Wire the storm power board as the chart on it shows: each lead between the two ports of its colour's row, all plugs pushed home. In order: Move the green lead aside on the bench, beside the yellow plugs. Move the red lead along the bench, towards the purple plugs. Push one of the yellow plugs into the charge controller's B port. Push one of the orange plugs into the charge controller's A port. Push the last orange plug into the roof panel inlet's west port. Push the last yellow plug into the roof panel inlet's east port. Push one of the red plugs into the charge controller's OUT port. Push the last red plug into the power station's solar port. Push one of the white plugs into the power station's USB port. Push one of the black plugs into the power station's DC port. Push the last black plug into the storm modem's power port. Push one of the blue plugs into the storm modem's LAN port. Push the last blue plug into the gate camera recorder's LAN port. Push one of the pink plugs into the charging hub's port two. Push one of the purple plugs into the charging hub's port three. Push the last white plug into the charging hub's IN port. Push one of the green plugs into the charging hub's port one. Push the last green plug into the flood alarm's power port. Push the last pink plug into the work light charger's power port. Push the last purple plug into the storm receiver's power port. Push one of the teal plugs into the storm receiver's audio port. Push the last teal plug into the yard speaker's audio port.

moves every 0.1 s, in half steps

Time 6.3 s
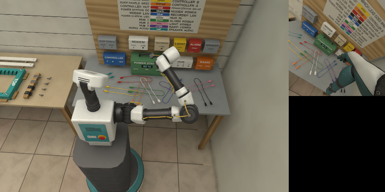C553 R531719474500600500502500600096t515488623i521606624m504606625r487607622l472604602e558716388

R497494503
R496488501e501498504
R496474501e499478496
R496456501e495448485
R494448502e496438487
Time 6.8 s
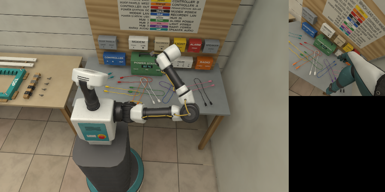C553 R532715473500600500502500600096t515488623i521606624m504606625r487607622l472604602e557710386

R493452504e499452498
R494470506e504474505
Re504494507
hold
hold
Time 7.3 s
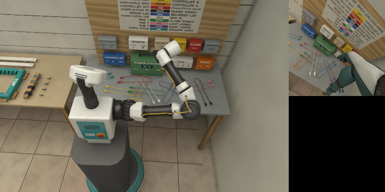C553 R531710474500600500501500600096t515488623i521606624m504606625r487607622l472604602e556703385

hold
hold
E500499
E497485
E491462
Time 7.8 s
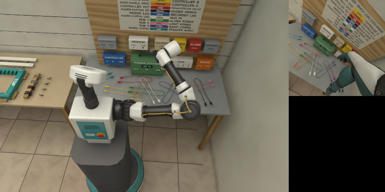C553 R531710473500600500502500600096t515488623i521606624m504606625r487607622l472604602e556702385

E486442
E486440
hold
hold
hold
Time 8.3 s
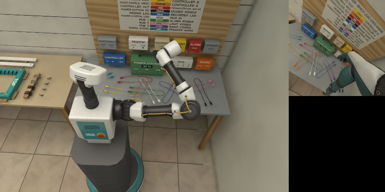C553 R531710474500600500502500600096t515488623i521606624m504606625r487607622l472604602e556702385

hold
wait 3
E501504
E507522
E515548
E521568
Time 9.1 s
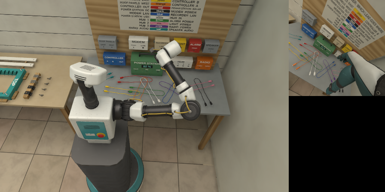C553 R531710474500600500502500600096t515488623i521606624m504606625r487607622l472604602e556702385

E521567
E514546
hold
hold
hold
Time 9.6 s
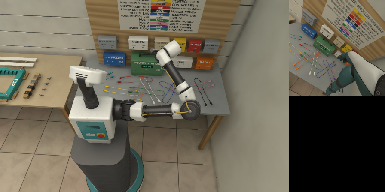C553 R531710474500600500502500600096t515488623i521606624m504606625r487607622l472604602e556702385

hold
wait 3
Ri499500500m500490500r500497501
Ri497500500m500466493r500476499l501488505
Ri495500500m501445471r501442481l505457504
Ri495500500m502451457r502440455l507437481
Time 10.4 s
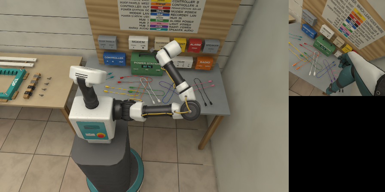C553 R531710474500600500502500600079t515488623i517605624m505559608r488563613l475575609e556702385

Rm502473461r502462451l505450456
Rm501492479r501489467l503477458
Rm501498493r501499488l501498477
Rm500499495l500501491
Rm500500496r501500498l500501496
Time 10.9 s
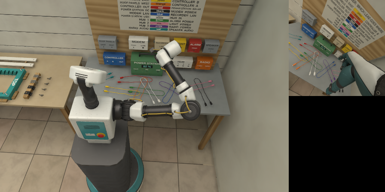C553 R531710474500600500502500600071t515488623i515605624m506543576r490540570l479538561e556702385

Rr500500498l500501497
Rr500500496
hold
R497496505r500500498
R499500511499500498500
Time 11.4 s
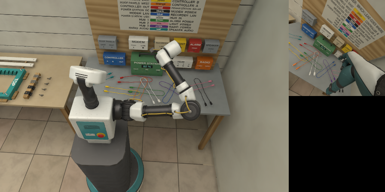C553 R531710474500600500502500600072t515488623i515605624m506544574r490540566l479539560e556703385

R504510522499498496500
R509520533500498494500
R512534544500496492500
R517546556499496490500
R518558561499496488500e515570564
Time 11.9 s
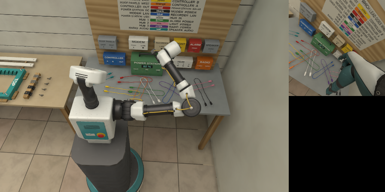C553 R536719483506600499499501600072t515488623i515605624m506544574r490540566l479539560e558707392

R517566564501498489500e516596574
R515576564501498489500e509602572
R514586560501500487500e499596560
R511592555501500487500e492598554
R507594548499502488500e489602544
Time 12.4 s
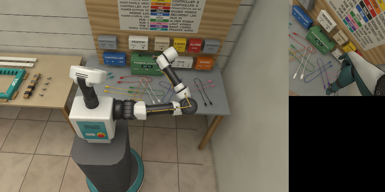C553 R540738496514599500498501600072t515488623i515605624m506544574r490540566l479539560e560731408

R504592538499504490500e481598536
R503586528500504492500
R501582520498504492500
R499566513498506492500
R494554510
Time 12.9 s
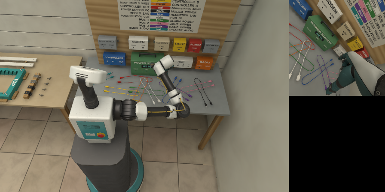C553 R542761503521598497502502600072t515488623i515605624m506544574r490540566l479539560e554753415

R497538503499504496500
R498518501
R496504501499500498500
R496498501
hold
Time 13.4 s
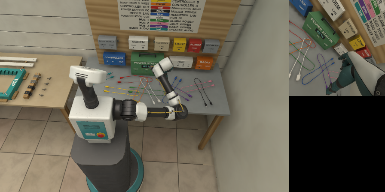C553 R542765503522597497503503600072t515488623i515605624m506544574r490540566l479539560e552758415

hold
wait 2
R496494501
R494492502
R492492502
hold
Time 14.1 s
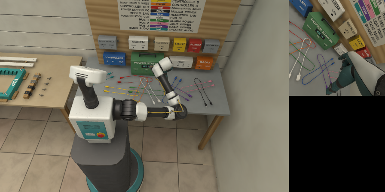C553 R542765503522597497503503600072t515488623i515605624m506544574r490540566l479539560e551759416

hold
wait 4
B500503500
B500510500
B501522500
B501534500
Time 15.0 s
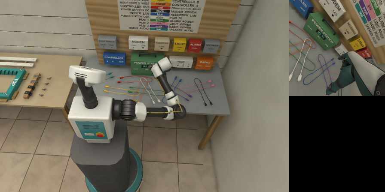C553 R539765503522598497503503600072t515488623i515605624m506544574r490540566l479539560e547760417

B502546500
B502555500
B503562499
B503567499
B503569500
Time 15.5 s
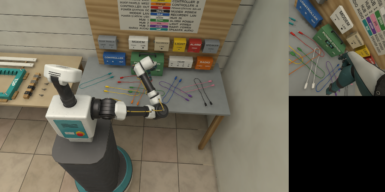C553 R512764504522597497503503600072t515488623i515605624m506544574r490540566l479539560e519760418

B502571500
B502568500
B502564500
B502558500
B502550500
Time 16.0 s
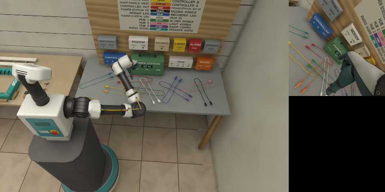C553 R478764506522597497503503600072t515488623i515605624m506544574r490540566l479539560e486759419

B501540500
B501528500
B500516500
hold
hold
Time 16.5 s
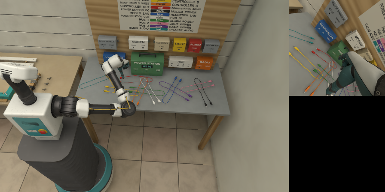C553 R462764507523597496503503600072t515488623i515605624m506544574r490540566l479539560e473759420

hold
hold
hold
hold
hold
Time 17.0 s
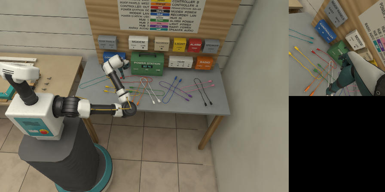C553 R463765507522597497503503600072t515488623i515605624m506544574r490540566l479539560e472760420

hold
hold
R496496501
hold
hold
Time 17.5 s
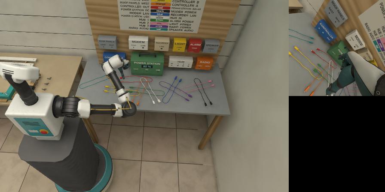C553 R463765507522597497503503600072t515488623i515605624m506544574r490540566l479539560e472760421

hold
hold
hold
R506522513503500497500t500506502i500488502
R511548526505502495500t500512502i500483502
R516578537506504490500t500511501i500484501
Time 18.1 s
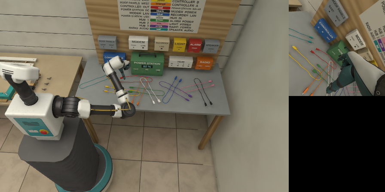C553 R464769509524597498504501600061t515493625i515595626m506544574r490540566l479539560e469765421

R518592543505506486500t500511500i500489500
R521606546504506482500t500509499i500489500
R519614547503508481500t500510500i500489500
R515616548502510477500t500511500i500489500
R510618547502510475500t500511500i500488500
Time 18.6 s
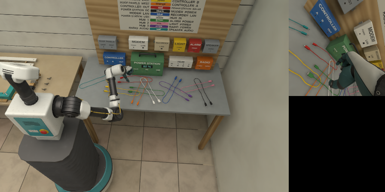C553 R470795521536593499510498599035t515510625i515576626m506544574r490540566l479539560e446789428

R503610543500508475500t500510500i500494500
R498598532499504480500t500509500i500494500
R495582520498502486500t500510500i500496500
R496564509499502490500t500501499i500495499
R497536503t501511497i502485496m500500498r500501498l500500498
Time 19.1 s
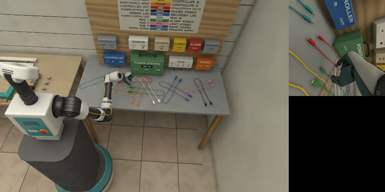C553 R471819528549587495513498599016t515524624i515567626m506544574r490540566l479539560e428797432

R498512501t500503499i500496499m500499500r500501500l501500500
Rt501513498i501490497m500500498r500501498l500500499
Rt499499502i498508502m500500501r500500501l500500501
Rt500502500i500499500m500501500r500499500
Rt499495501i499508502m500500502r500499501
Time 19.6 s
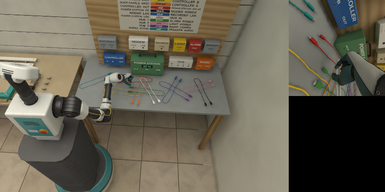C553 R471821528550587496514497599007t515530624i516561624m506544573r490540565l478539559e427798432

Rm500500501r500500501
hold
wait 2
Ri500501500
R499496496
hold
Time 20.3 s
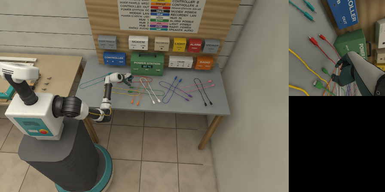C553 R471821528550587496514497599012t515527624i515566625m506544575r490540566l478539559e427798431

R499496496
hold
hold
R498504499498500486500
R495514497495502472500
R491520498495504466500
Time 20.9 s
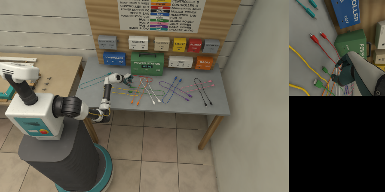C553 R471822528555584495514497599012t515527624i515566625m506544575r490540566l478539559e424799431

R491518498495504464500
R491518498495504464500
R493518498495504466500
R495510497496502478500
hold
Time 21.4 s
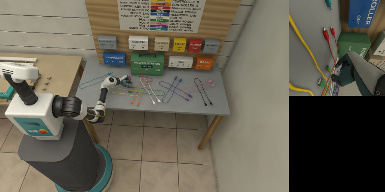C553 R470827528577563488517498599012t515527624i515566625m506544575r490540566l478539559e415801432

hold
hold
hold
R499506504504502507500
R502516506506502513500
R502524506503502505500
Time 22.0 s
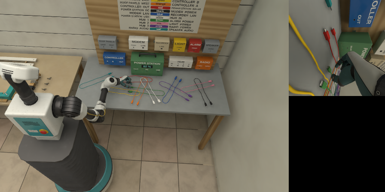C553 R471829528574566489517497598012t515527624i515566625m506544575r490540566l478539559e416801433

R499526502500502492500
R496526499497500488500
R496520499t500504500i500496500
R497510497
R498504494i500496500
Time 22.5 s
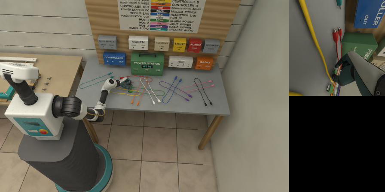C553 R470834529577563488517497598010t513529624i515565625m506544574r490540566l478539559e414801433

Rt502504500i501495500
R500502494i501494500
R498504494t502504501i501493500
R498504494t502504500i501492499
R498504494t501505500i501491499
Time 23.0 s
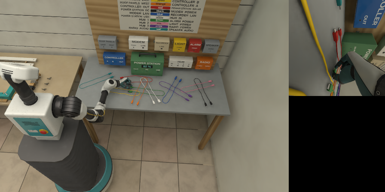C553 R470834529577563489517496598005t513532625i515562627m506544574r490540566l478539559e414801433

R498502494t502506500i502490499
R498494494i501491499
R500486494t502504498i502491497r500500499
R505476495t502511496i502486495m500500497r500500497l501500498
R510470497t501515494i502486494
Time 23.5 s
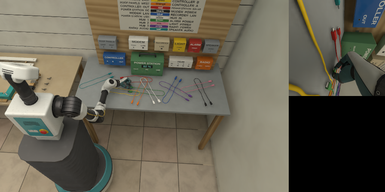C553 R471832528577563488517497598002t515533625i516557626m506544574r490540565l479539559e415801432

R514464496t501511497i501492497m500500497r500500497l501500497
R517464495t501510497m500500497r500500497
R513472494m500500497l500500498
Rm500500497r500500497l500500498
hold
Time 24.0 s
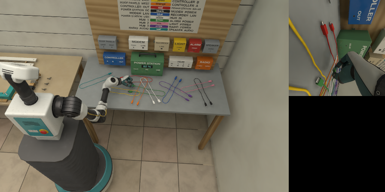C553 R474826527577563488518497598001t514534624i516558626m506544569r491540561l479540555e418801432

Rm500500497r500500497l500501498
hold
hold
Rm500500497r499501499l500501498
R506486498499502498500
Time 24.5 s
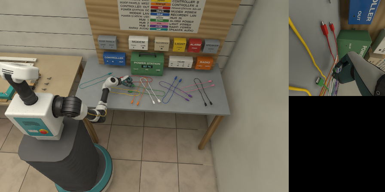C553 R474826527577563488518497598001t514534624i516558626m507544566r490540558l479541553e418801432

R520468499498504494500
R534446497499504490500m500501499r500502499
R547430496497506488500
R552418494497508488500
R556410491496510486500
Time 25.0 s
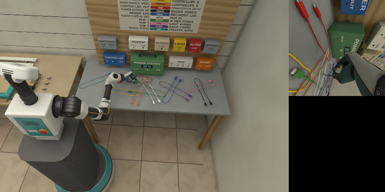C553 R485811526581556483522498597002t514534624i516558626m507545563r490542557l478541552e423798435

R555410487496508486500
R553406488496508486500
R550404487496508486500
R548402487496510486500
R548404485496508486500
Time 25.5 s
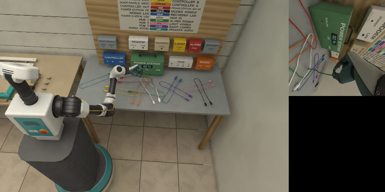C553 R499788523585546475529498596002t514534624i516558626m507545563r490542557l478541552e433791440

R548404485497508488500
R547404483497508488500
R547402483497508488500
R547402483497508488500
R545402484499506488500
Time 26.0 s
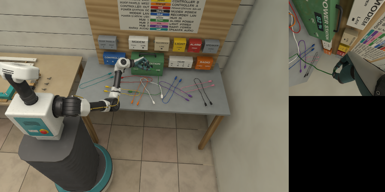C553 R510767520587538469535498594002t514534624i516558626m507545563r490542557l478541552e442782445

R545402482499506490500
R544402480499506490500
R542402480497506490500
R542402480497504490500
R544402480499504490500
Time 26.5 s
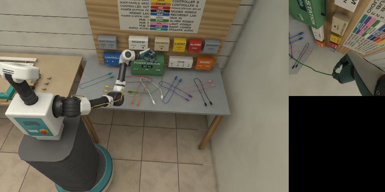C553 R522743516588530464539496592002t514534624i516558626m507545563r490542557l478541552e449771450

R546402479500502492500
R548404479500502492500
R548402479500502492500
R546404479502500491500t501511497i502489497
R544400478502498491500t501509497i502491497r500501499
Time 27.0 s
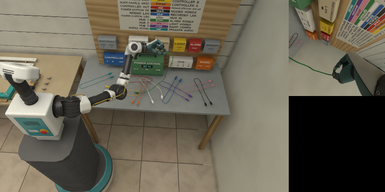C553 R536717510590524463540493591001t514535624i516558626m507545563r490543557l478541552e455758454

R538400479502498491500t501511497i502489496
R530398482504496491500t501512496i502487495
R523394486505494488500t501511497i501489497m500500499l500501499
R519392487505494488500t501512496i501488496
R513390488505494488500t501511497i501489497
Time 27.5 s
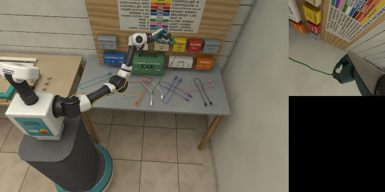C553 R544692507593518466536487592001t514535624i516558626m507545563r490543556l478542551e456743459

R508392490505492488500t501510497i502490496
R505396488505492488500t502511497i502488496
R505404486506492490500t502510497i502490496
R503416487506494490500t502511496i502488496
R501430489504494491500t501513496i502487496
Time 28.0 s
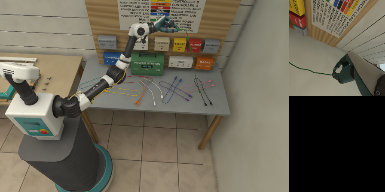C553 R546670505595512472530480593001t514535624i516557626m507545563r490543556l478542551e454727464

R500452492502496493500t501509497i501491497
R498474494m500500501
Rl500499501
hold
hold
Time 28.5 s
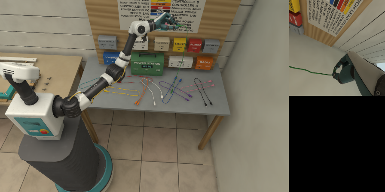C553 R546665505596509474528479594002t514535624i516558626m507545563r490543556l478541551e453722464

hold
hold
R495496495
hold
hold
